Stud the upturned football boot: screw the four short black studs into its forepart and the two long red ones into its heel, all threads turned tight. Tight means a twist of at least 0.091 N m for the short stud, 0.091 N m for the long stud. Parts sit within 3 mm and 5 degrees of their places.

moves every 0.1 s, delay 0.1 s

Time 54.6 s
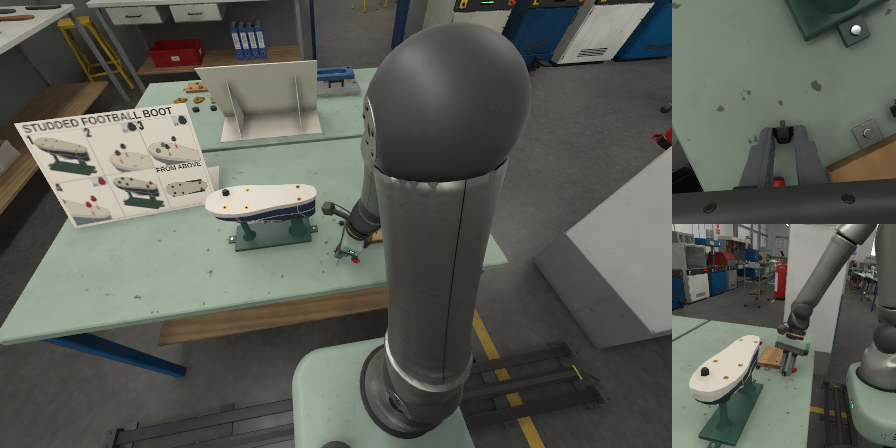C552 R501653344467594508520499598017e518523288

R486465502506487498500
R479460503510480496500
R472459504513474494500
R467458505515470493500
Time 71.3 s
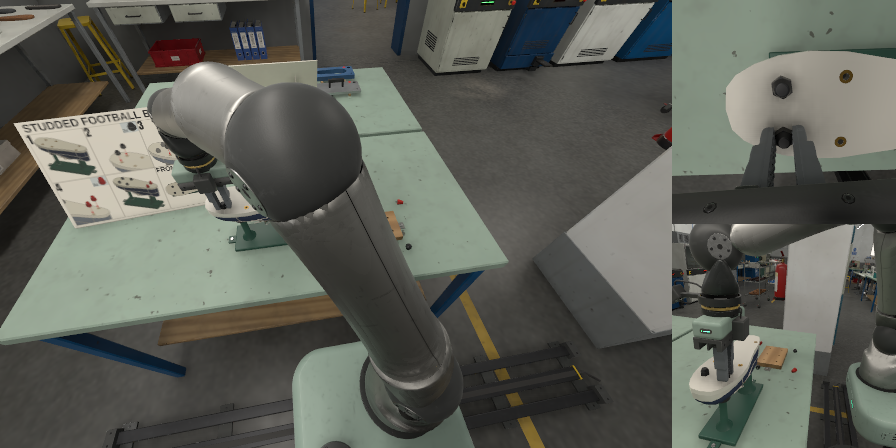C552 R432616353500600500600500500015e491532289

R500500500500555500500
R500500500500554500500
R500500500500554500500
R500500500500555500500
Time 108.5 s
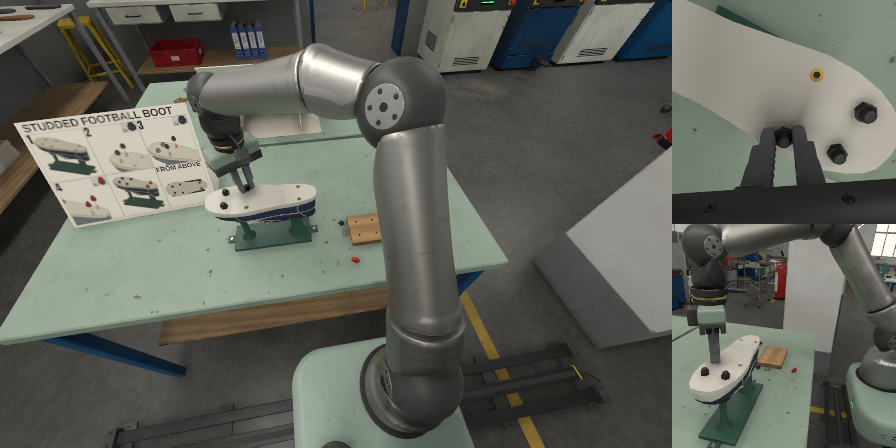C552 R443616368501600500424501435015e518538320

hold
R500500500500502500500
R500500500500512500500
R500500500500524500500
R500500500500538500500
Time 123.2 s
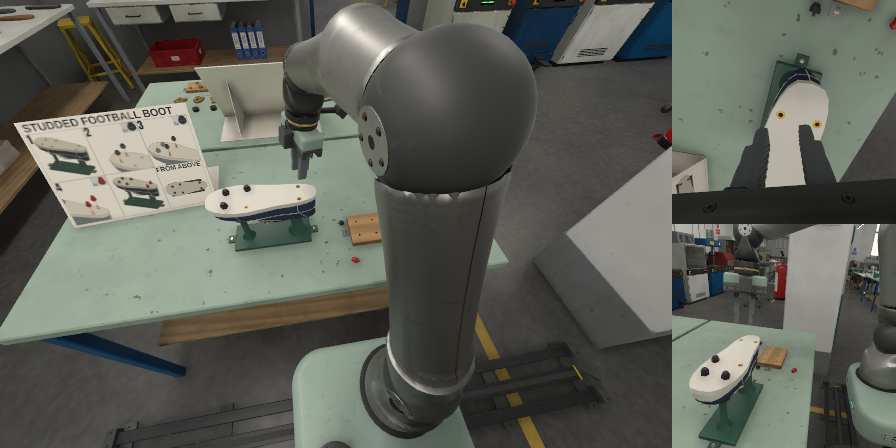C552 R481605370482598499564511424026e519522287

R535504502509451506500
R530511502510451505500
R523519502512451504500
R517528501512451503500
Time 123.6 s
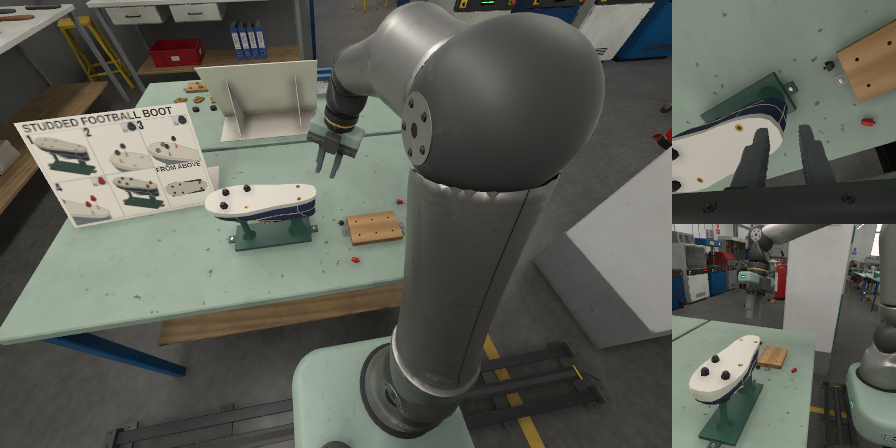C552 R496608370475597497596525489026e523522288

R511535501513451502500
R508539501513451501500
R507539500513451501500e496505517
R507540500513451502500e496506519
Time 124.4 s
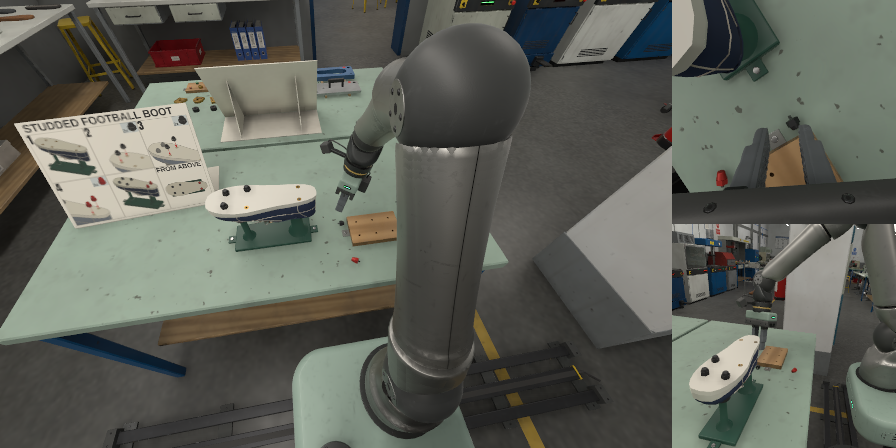C552 R503641371474596496516508598026e523528304

R503517500506479501500
R502510500503488500500
R501504499501495500500
hold
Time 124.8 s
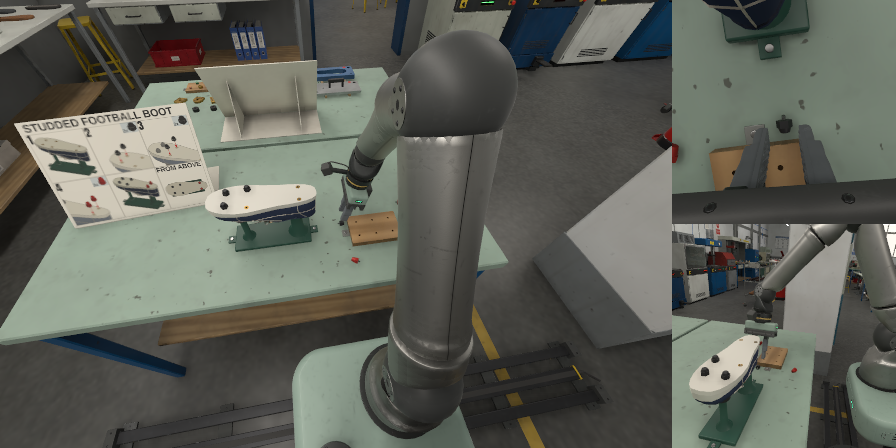C552 R505647371474597496487501599026e524529307

R500499500
hold
R500503500500500500496
R500507500
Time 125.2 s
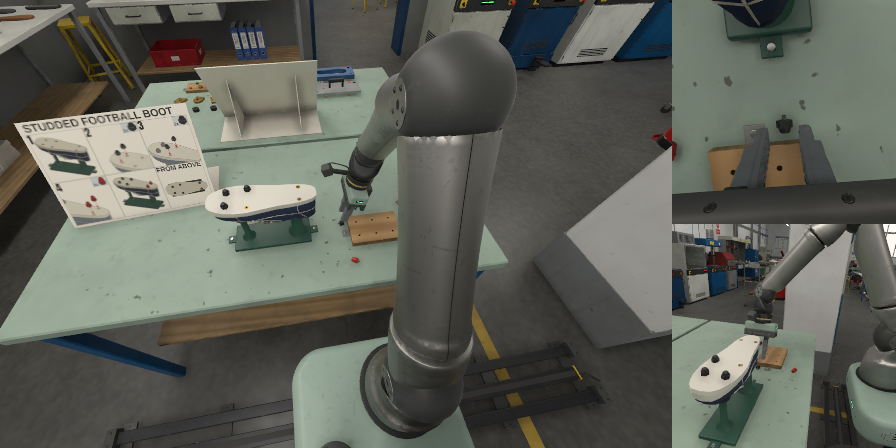C552 R505647371474596496487501599024e524529307

R499510500
R499511500501501500500
R500509500
hold
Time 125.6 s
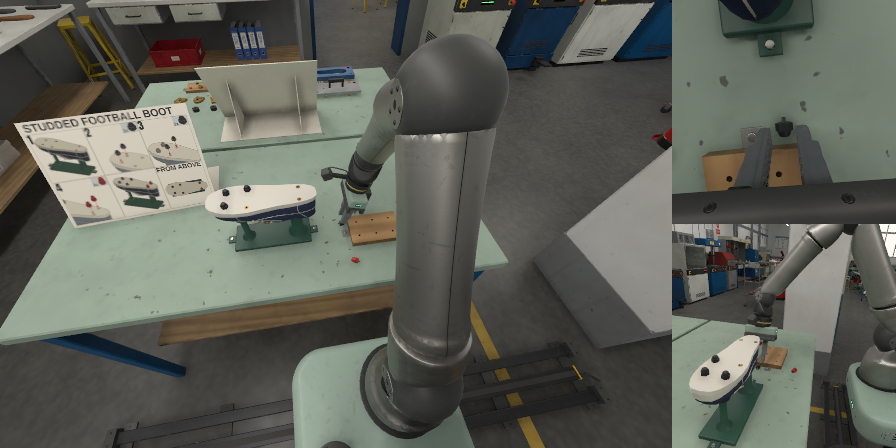C552 R504652371474597497488500599022e524531310

hold
hold
R500501500
R500503500
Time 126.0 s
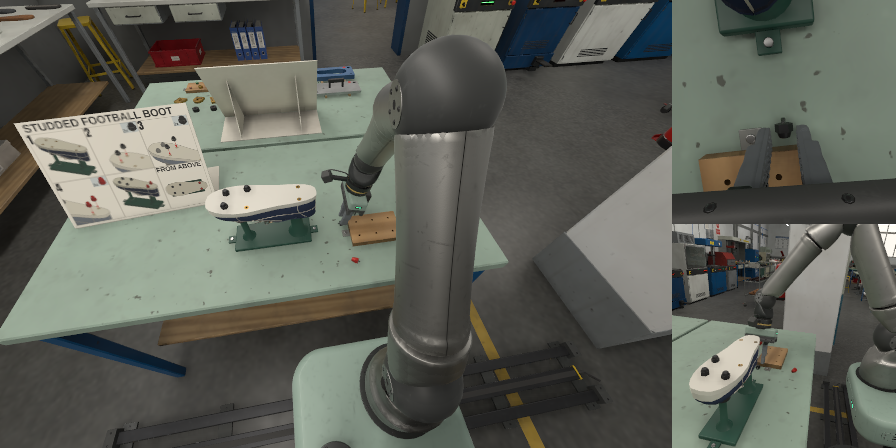C552 R504652371474597497488500599022e524531310

R500504500
R500504500
R500504500
R500505500
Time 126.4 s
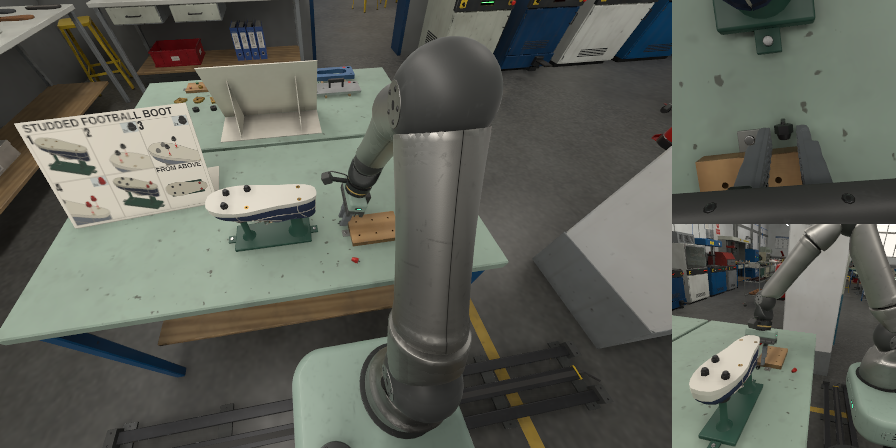C552 R504654371474597497488500599022e524531311

R500505500
R500504500
R500504500
R500504500
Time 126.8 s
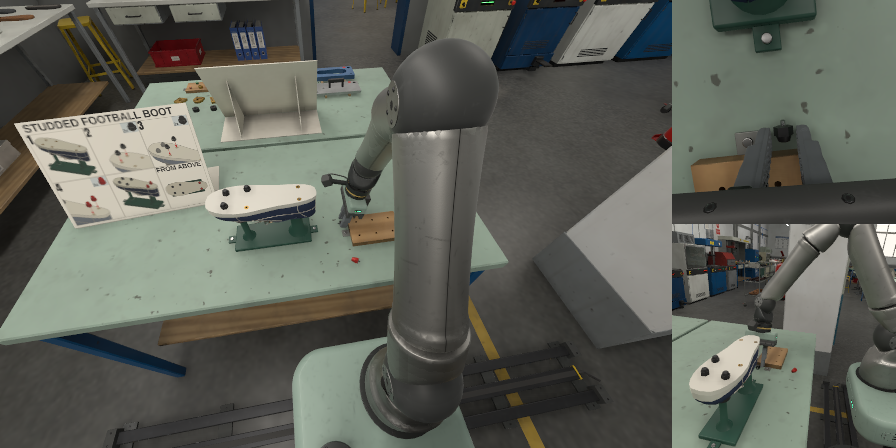C552 R504656371474597497488500599022e524532312

R500504500
R500504500
R500503500
hold
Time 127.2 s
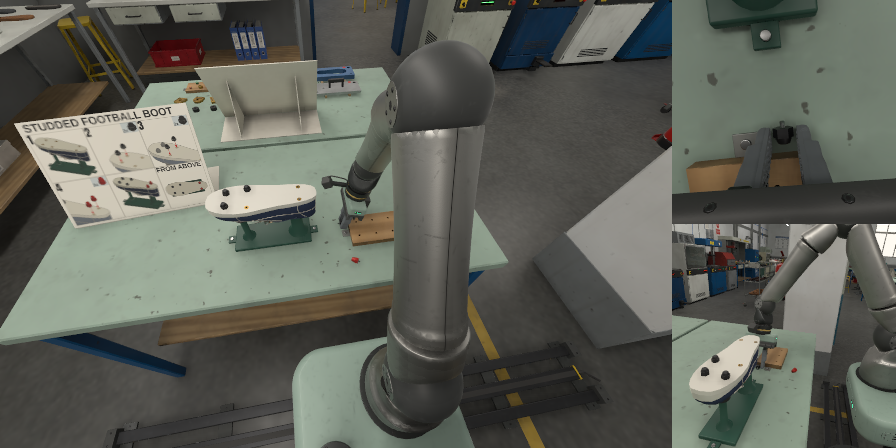C552 R504658371474597497488500599022e524533313

hold
R500500500500500500478
hold
hold
hold
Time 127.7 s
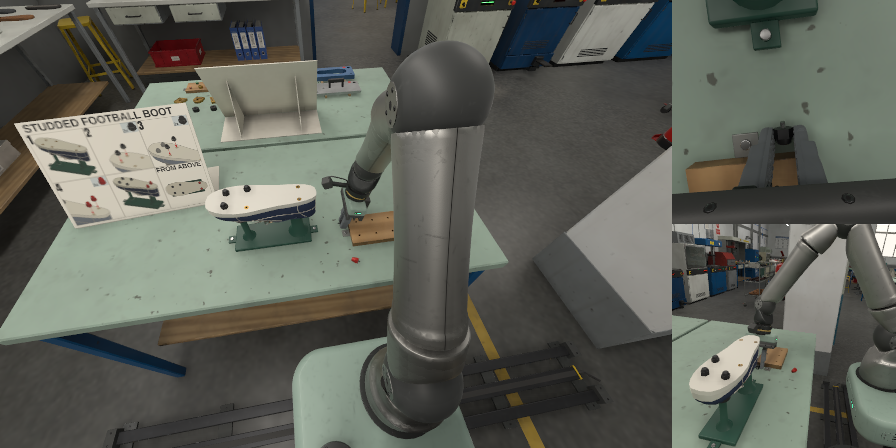C552 R504658371474597497488500599017e524533313

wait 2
Re495501500
hold
Re490501499
R500499500
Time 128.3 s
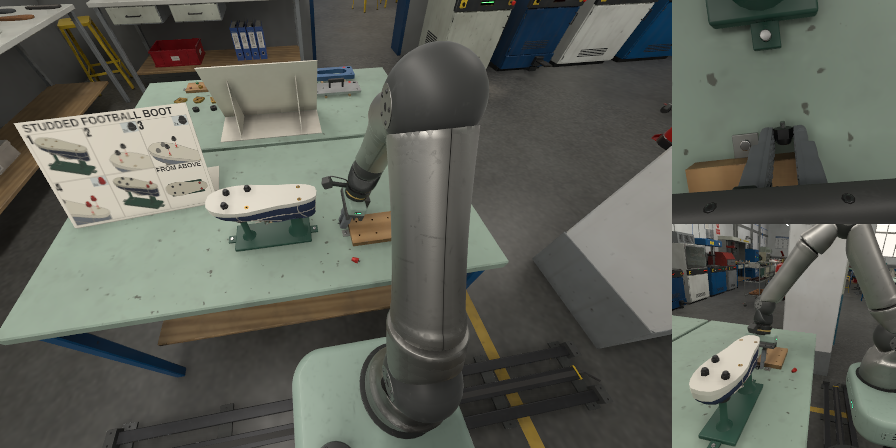C552 R504658371474596497488500599017e521533313

R499494500
R501487500500499499500e497495491
R499477500501497500500e498491484
R497466499502493500500
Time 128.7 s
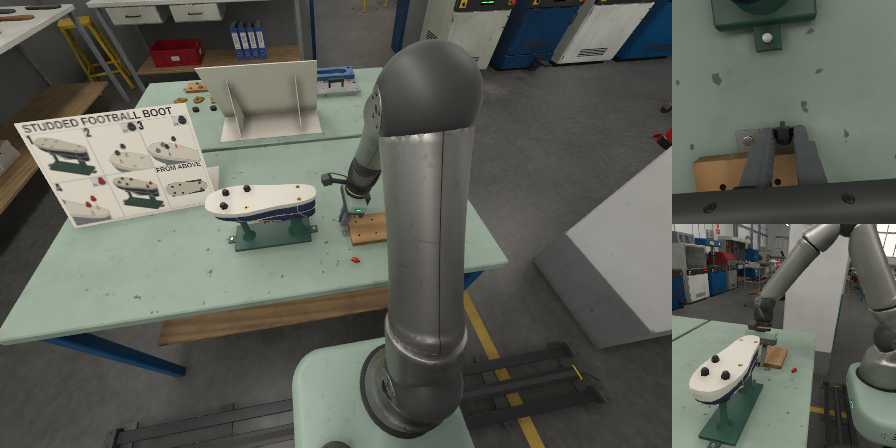C552 R504652371474597497486499599017e520531309

R496455499503488500500
R494448499504482501500
R492444497506476501500
R491443497507473501500
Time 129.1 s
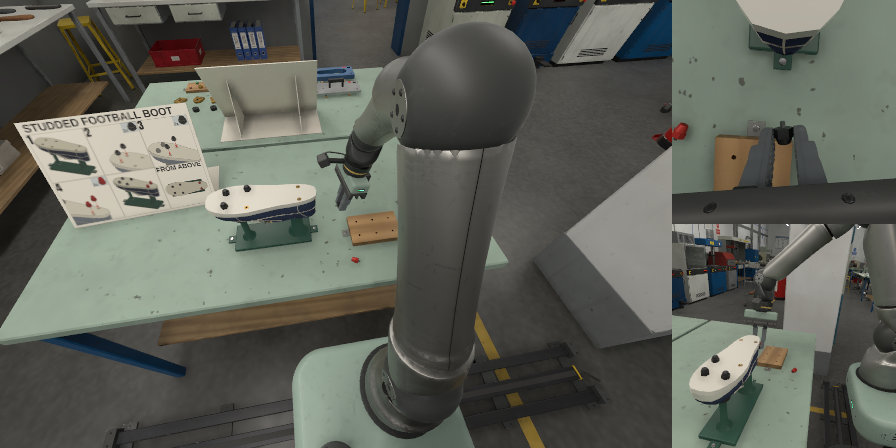C552 R502630370474597497460492591017e524524296

R489445497508473501500
R486451497510474500500
R481462495515476500500
R477474493519479500500
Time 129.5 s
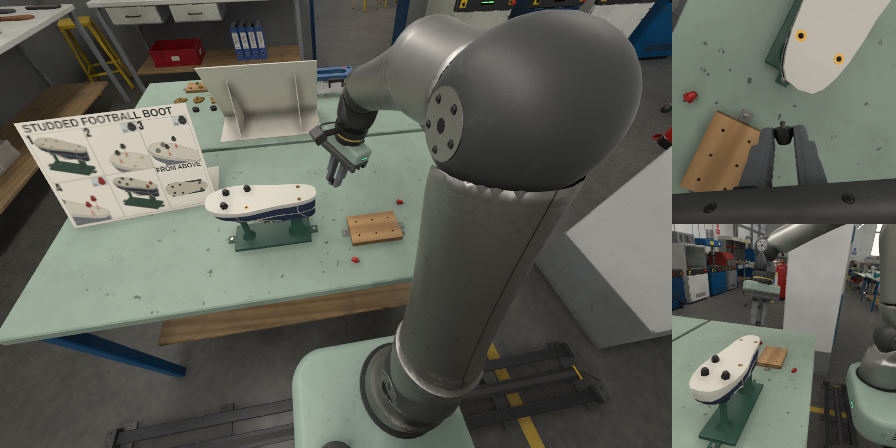C552 R495609369475597504428479566017e527521283

R472487492524482499500
R467496491528484498500
R465501490529486496500
R467502490529488495500
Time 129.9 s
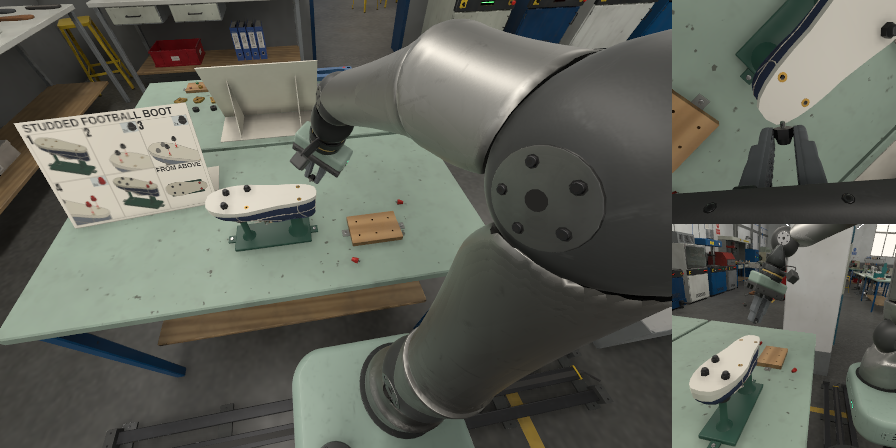C552 R482605365474590535414462534017e530519267

R472502492525490495500
R477501493520492495500
R479501495517493495500
R482501495515495496500
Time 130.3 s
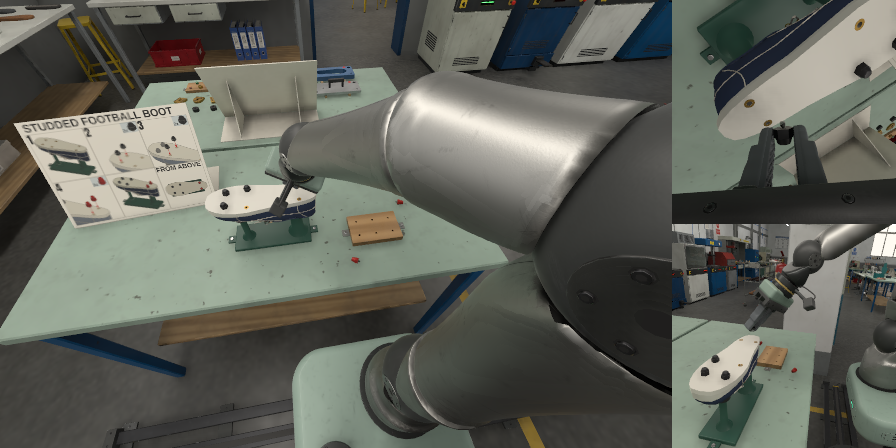C552 R471606362474577559408462509017e530518261

R484501495514496496500
R486502496512496496500
R487501497511496496500
R487501496511496496500
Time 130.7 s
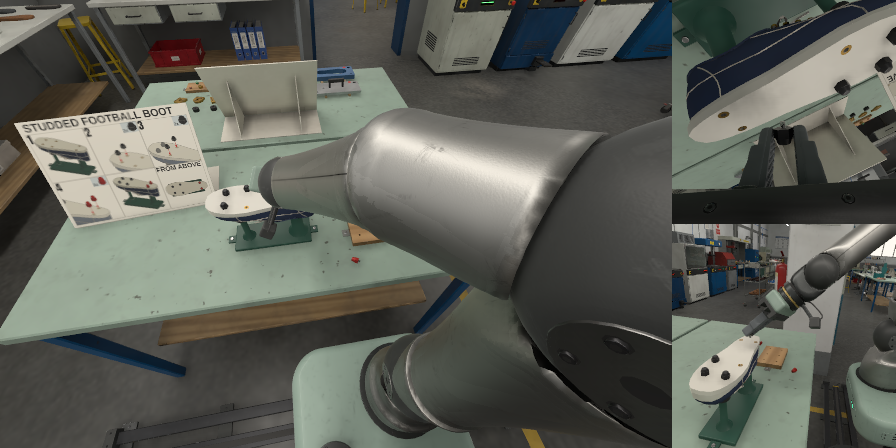C552 R464607360475566571405468496017e526519259

R484502495514496495500
R478502494519496492500
R473500494523495491500
R471500493523495491500
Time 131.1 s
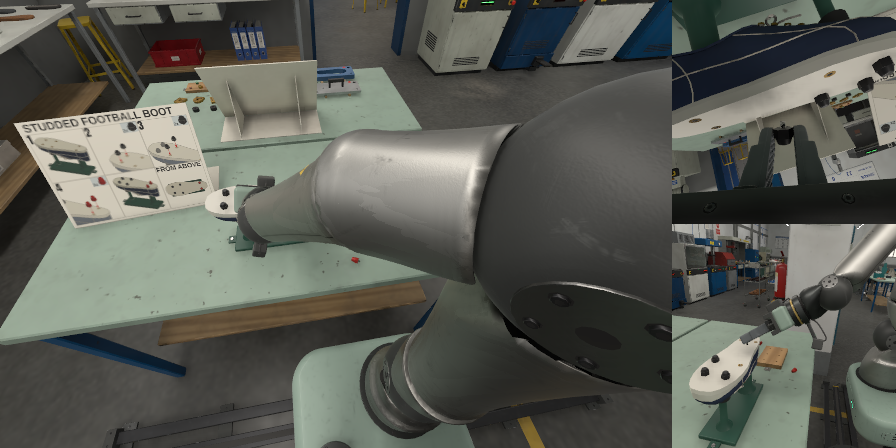C552 R455608357476548584403482483017e524519269

R473501493522496491500
R479501494518498492500
R486501496512499494500
R493501498507499497500
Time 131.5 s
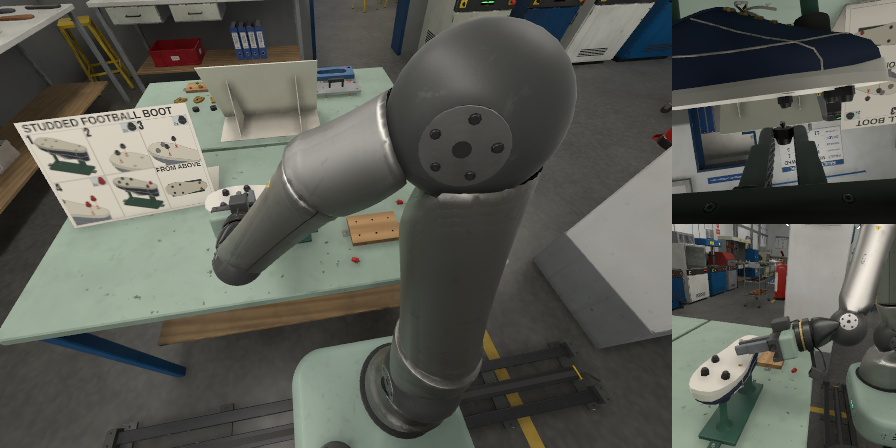C552 R446608354477528593403498476017e518523290

hold
hold
hold
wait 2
R500503500
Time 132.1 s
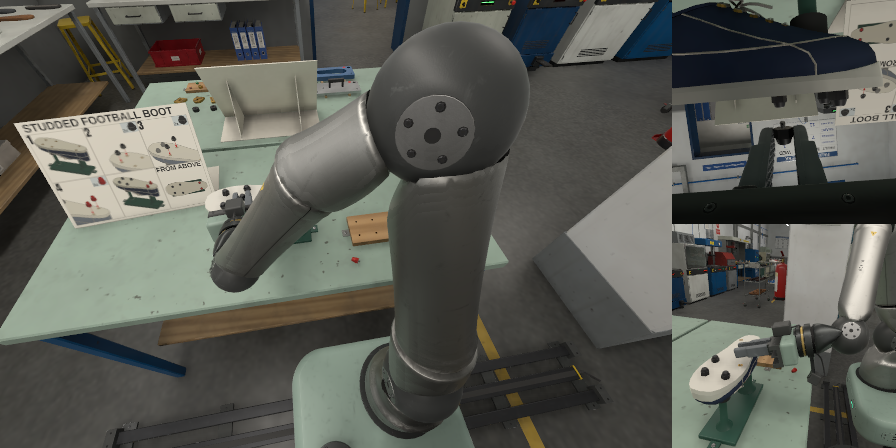C552 R445608354477525594403500476017e517524292

R500506500499501500500
R500509499
R499511498
R499510499500500499500
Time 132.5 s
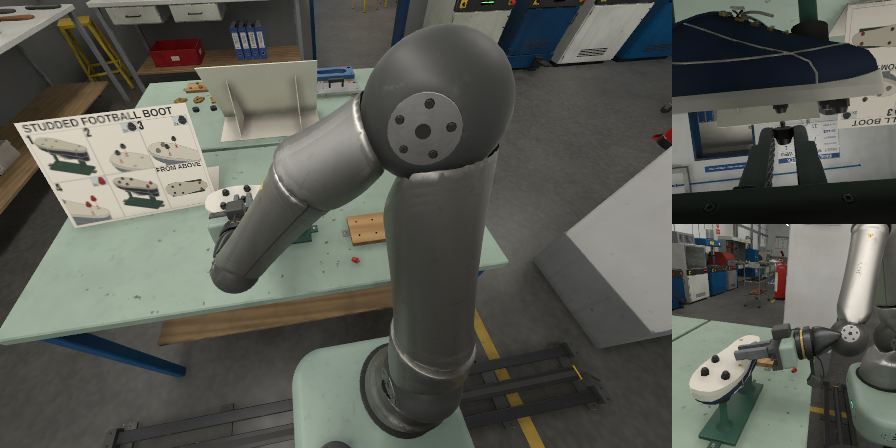C552 R445611354477526594403500477017e515526296

R500507500
R500505500
R500504500
R500503500
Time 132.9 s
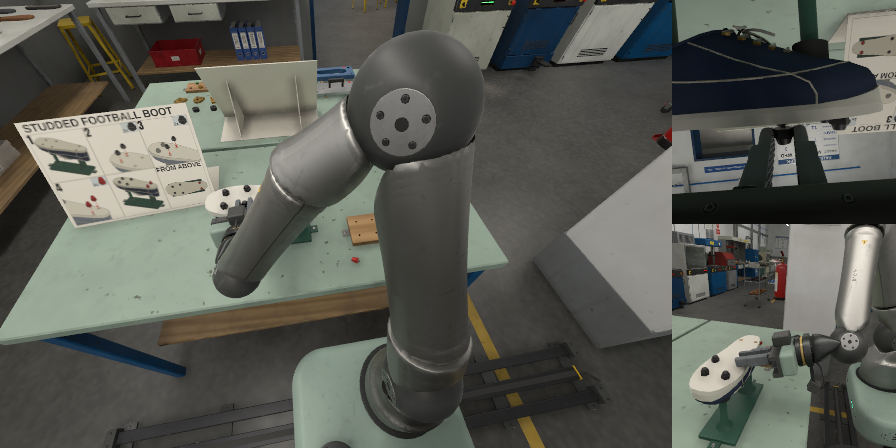C552 R445614354478526594403500477017e513527299

hold
hold
R501501500500500500510
R501500500499500500500
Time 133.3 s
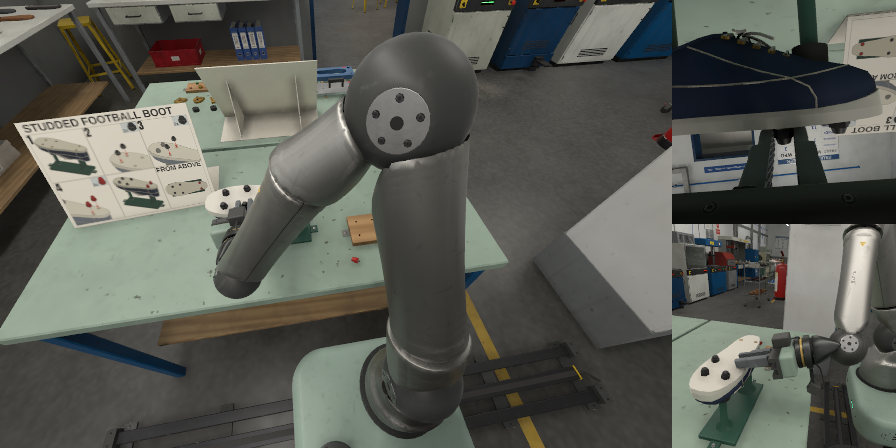C552 R445614354477526594403500477025e513527299

R501499500496500499500
R500498499492500498500
R500498498486500495500
R501499498480500493500
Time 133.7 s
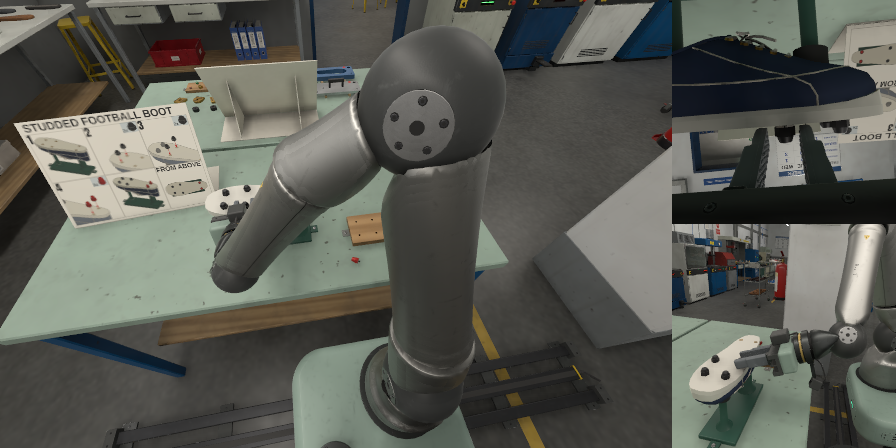C552 R445614354479539590403501477027e517524292

R501499498475499492500
R500499498472498491500e517494483
R499499498471497490500e517500508
R499501501471496489500
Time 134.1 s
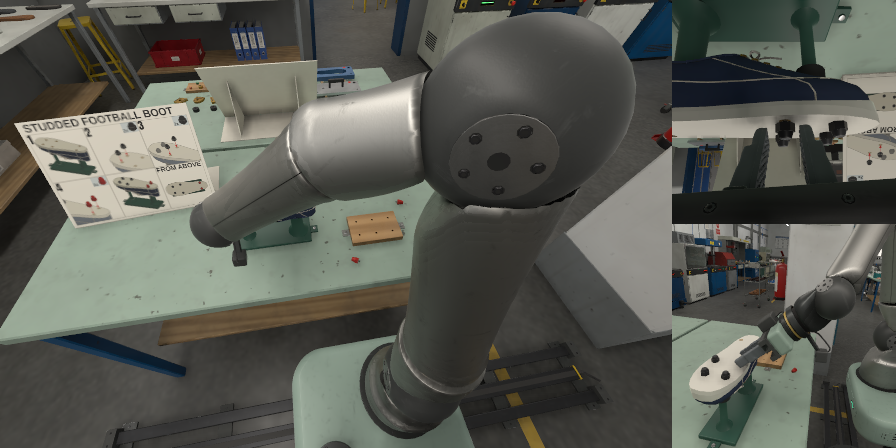C552 R446614353485573567404504474027e524521285

R499502500470494489500e516514549
R500503499469492489500
R501504500471489489500
R501505499473485489500
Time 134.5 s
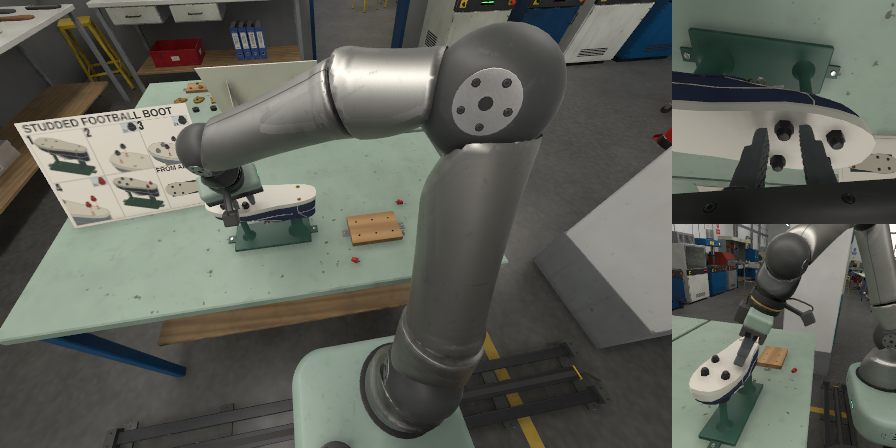C552 R445614353493596528408505460027e531530309

R501505499478482490500
R500504500484481493500e499530541
R500503499490483496500e501523529
R501502500495487498500
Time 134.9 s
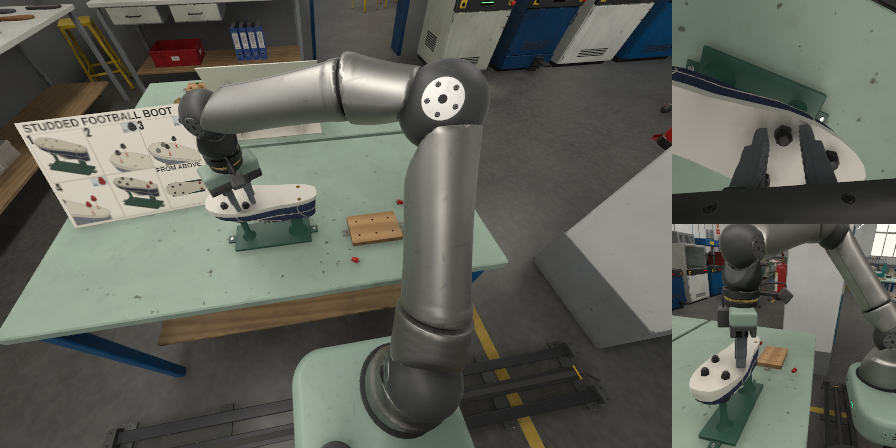C552 R445616353500600501423501436027e531542327

R500501500499493499500
R499501500500497500500
R500500500
hold
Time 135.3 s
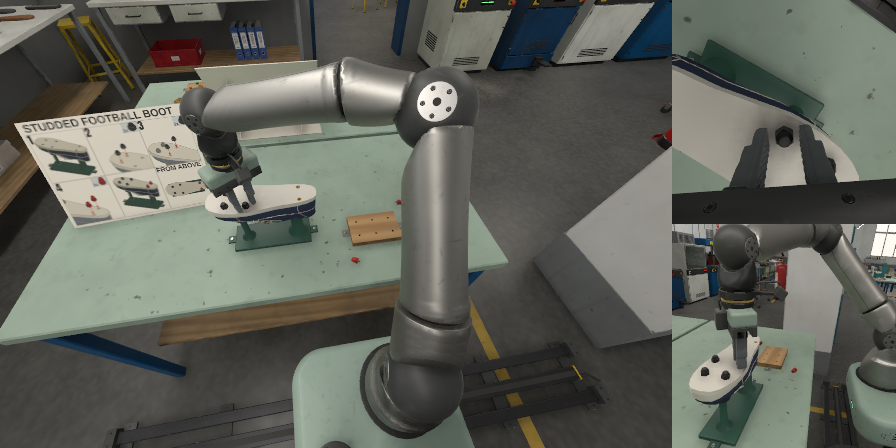C552 R445616353500600500428500431027e531543328

R500500500500501500473
hold
hold
hold
R500500500500501500500
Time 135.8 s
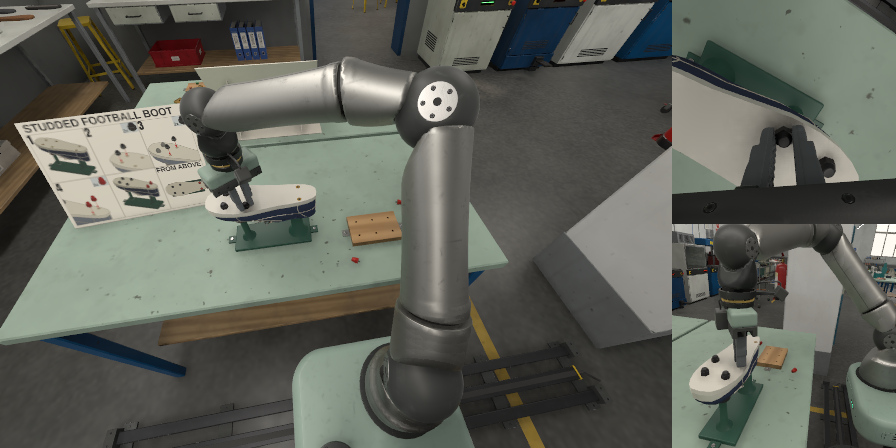C552 R445616353500600500427500431015e531543328

R500500500500510500500
R500500500500522500500
R501500500500537500500
R501500500500548500500
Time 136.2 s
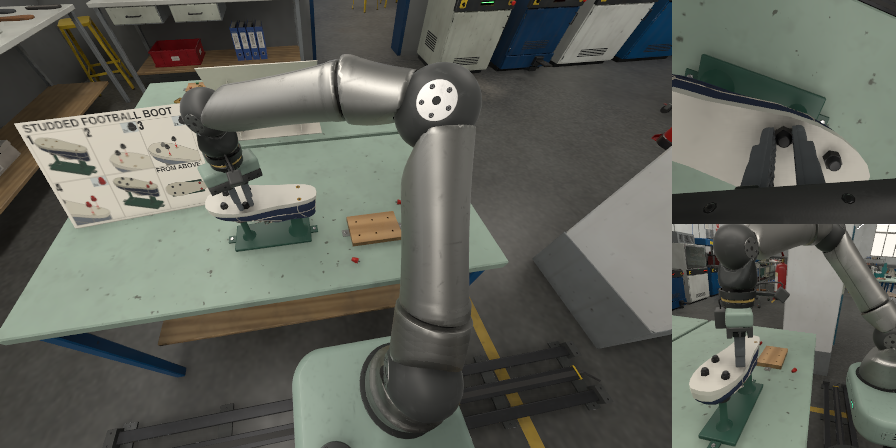C552 R445616353500600499409500459015e529540324

R500500500500553499500
R500500500500555499500e490489483
R500500500501555500500
R500500500500554500500
